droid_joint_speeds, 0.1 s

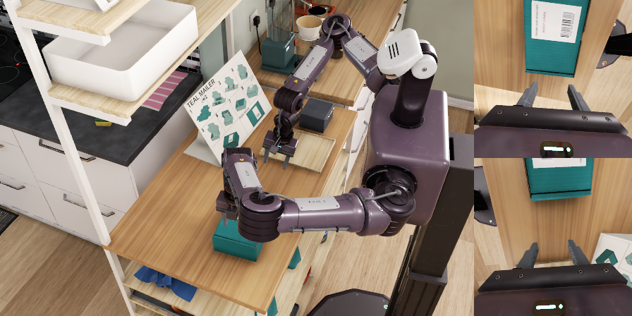R joints 109 49 -126 121 -62 -10 72, 429 -204 149, 18 -1 -98, 98 -7 18, 60. L joints 103 29 -114 100 -70 6 67, 483 112 173, 4 -1 -100, -100 6 -4, 60. Torso joints 875. Base. Camera 176 1000 1374, 22 -68 -70, -96 -27 -5

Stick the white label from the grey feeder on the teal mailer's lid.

[0.00, -0.02, 0.01, 0.00, 0.00, 0.00, 0.01, 0.45, 0.01, 0.02, 0.00, 0.01, 0.00, 0.00, -0.01, 0.45, 0.000, 0.000, 0.000, 0.00]
